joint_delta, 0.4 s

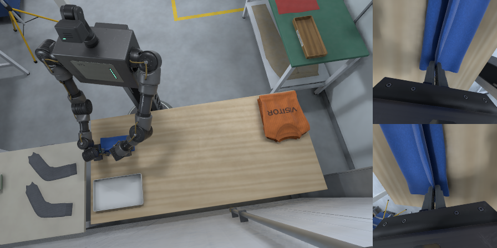R joints 19 -5 -11 57 -19 -97 -74, 431 -159 39, -33 -9 -94, 91 26 -34, 5. L joints 52 -2 -106 49 -62 -1 67, 378 36 39, -33 -9 -94, -91 -25 34, 4. Torso joints 937. Base. Camera 666 566 1590, -31 -9 -95, -14 99 -5

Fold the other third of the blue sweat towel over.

R468510492565493528508521 L503523503579517414544521
